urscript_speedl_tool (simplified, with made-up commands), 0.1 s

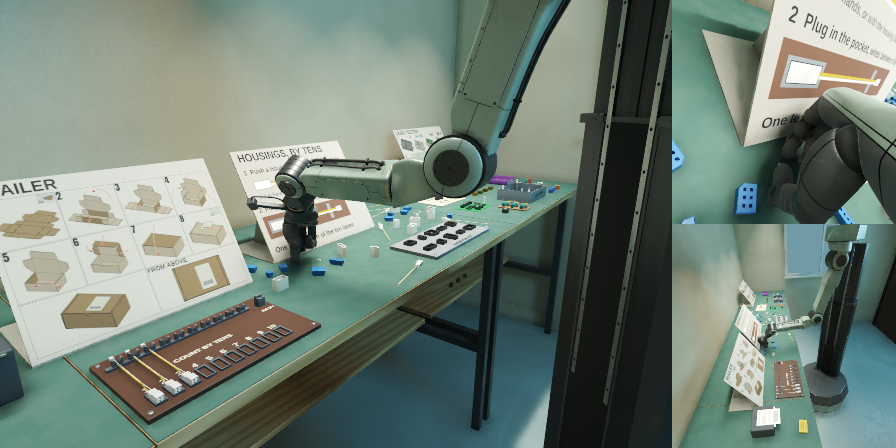R -103 373 1020, 1 100 0, -1 0 100, 1, tips 23 42 129, 24 71 130, 8 52 89, -13 49 80. Base. Camera 1157, 0 26 96, 100 2 0

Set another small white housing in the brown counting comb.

speedl(in_tool([0.005, 0.003, 0.003, 0.00, 0.00, 0.00]), a=5)
rq_move(253)
set_thumb([0.000, 0.000, 0.000])
set_index([0.000, 0.000, 0.000])
set_middle([0.000, 0.000, 0.000])
set_ring([0.000, 0.000, 0.000])
set_base([0.000, 0.000, 0.00])
